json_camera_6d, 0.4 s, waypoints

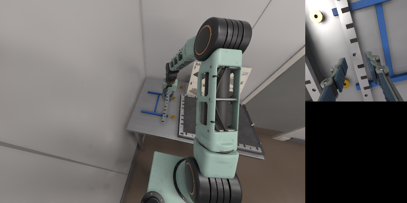R 117 -22 815, 1 62 78, -98 -16 13, 42. Base. Head 12 52. Camera 714, 0 -62 -79
{"arm": {"position": [0.117, -0.022, 0.815], "rotation": [-0.209, 0.766, -0.608, -0.978, -0.161, 0.134], "gripper": 0.042}, "base": [0.000, 0.000, 0.000], "head": [0.210, 0.908]}

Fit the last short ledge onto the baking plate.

{"arm": {"position": [0.118, 0.005, 0.847], "rotation": [-0.209, 0.768, -0.606, -0.978, -0.161, 0.133], "gripper": 0.042}, "base": [0.000, 0.000, 0.000], "head": [0.210, 0.908]}
